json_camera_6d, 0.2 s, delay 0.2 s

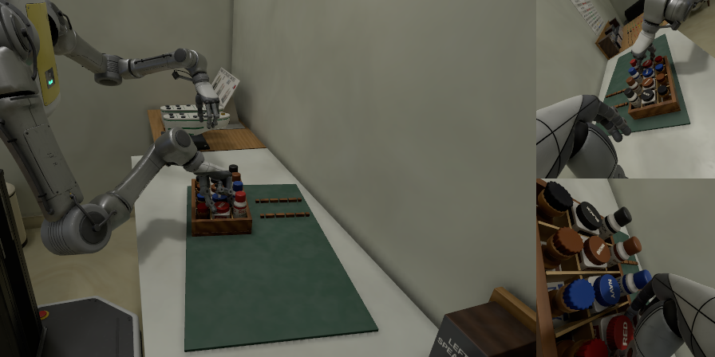R -139 80 1091, 22 97 12, 74 -24 63, 26, tips 14 22 134, 16 79 135, 7 49 68, -12 46 60. L -241 -219 1412, -8 90 43, -63 -37 68, 60, tips 12 -13 134, 26 -89 136, 7 -89 135, -11 -44 71. Base. Camera 636, 7 -90 -43
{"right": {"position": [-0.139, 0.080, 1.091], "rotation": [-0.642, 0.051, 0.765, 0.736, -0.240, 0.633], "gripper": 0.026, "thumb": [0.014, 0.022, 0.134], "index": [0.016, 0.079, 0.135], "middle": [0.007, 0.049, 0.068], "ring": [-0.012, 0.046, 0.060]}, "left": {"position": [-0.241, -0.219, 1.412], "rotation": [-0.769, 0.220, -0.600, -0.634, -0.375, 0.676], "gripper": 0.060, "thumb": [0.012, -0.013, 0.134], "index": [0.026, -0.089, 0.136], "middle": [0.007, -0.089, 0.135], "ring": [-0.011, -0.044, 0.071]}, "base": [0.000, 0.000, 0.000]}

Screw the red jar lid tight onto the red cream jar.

{"right": {"position": [-0.138, 0.079, 1.091], "rotation": [-0.642, 0.053, 0.765, 0.736, -0.239, 0.633], "gripper": 0.027, "thumb": [0.014, 0.021, 0.134], "index": [0.016, 0.080, 0.135], "middle": [0.007, 0.048, 0.068], "ring": [-0.012, 0.046, 0.060]}, "left": {"position": [-0.241, -0.219, 1.412], "rotation": [-0.769, 0.220, -0.600, -0.635, -0.375, 0.676], "gripper": 0.060, "thumb": [0.013, -0.013, 0.134], "index": [0.026, -0.089, 0.135], "middle": [0.007, -0.089, 0.135], "ring": [-0.011, -0.044, 0.072]}, "base": [0.000, 0.000, 0.000]}
